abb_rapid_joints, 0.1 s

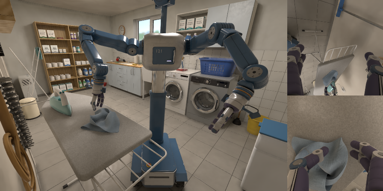R joints 148 69 122 74 56 54, 407 -435 948, 7 -19 -98, -99 11 -9, 46, tips 0 -23 145, 12 40 146, -12 40 146. L joints 108 4 54 46 -52 110, 729 128 1010, 20 -57 -79, 75 -43 50, 126, tips 0 75 145, 12 -74 147, -12 -74 147. Torso joints 838. Camera 1152 -136 1296, -94 -1 -34, -1 100 0
T_ROB_R: MoveAbsJ [147.8,69.4,122.4,73.7,56.2,54.5], vmax, fine, tool0;
T_ROB_R: g_MoveTo 45.9;
T_ROB_R: Set_thumb [0.0,-22.5,145.3];
T_ROB_R: Set_index [11.5,40.5,146.5];
T_ROB_R: Set_middle [-11.5,40.5,146.3];
T_ROB_L: MoveAbsJ [108.3,4.0,54.4,46.4,-51.9,110.5], vmax, fine, tool0;
T_ROB_L: g_MoveTo 126.1;
T_ROB_L: Set_thumb [0.0,75.1,145.4];
T_ROB_L: Set_index [11.5,-74.1,146.5];
T_ROB_L: Set_middle [-11.5,-74.1,146.5];
Set_torso [837.7];

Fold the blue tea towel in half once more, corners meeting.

T_ROB_R: MoveAbsJ [153.9,69.2,124.0,80.0,63.4,48.9], vmax, fine, tool0;
T_ROB_R: g_MoveTo 46.1;
T_ROB_R: Set_thumb [0.0,-22.1,145.4];
T_ROB_R: Set_index [11.5,40.8,146.5];
T_ROB_R: Set_middle [-11.5,40.1,146.2];
T_ROB_L: MoveAbsJ [108.0,4.1,53.8,46.3,-52.1,110.6], vmax, fine, tool0;
